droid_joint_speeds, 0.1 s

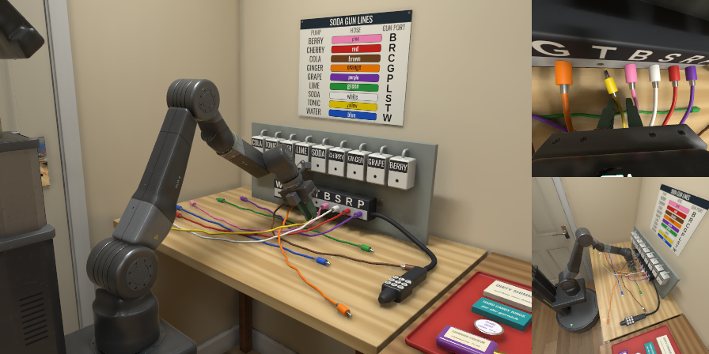R joints -9 40 79 -32 44 24, 692 -42 38, 38 -31 -87, 2 -94 34, 20. Torso joints 264. Base. Camera -368 -861 501, 70 68 -24, 70 -72 1

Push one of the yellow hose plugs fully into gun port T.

[0.04, 0.09, -0.02, -0.03, -0.08, 0.02, 0.82, 0.000, 0.000, 0.000, 0.00]
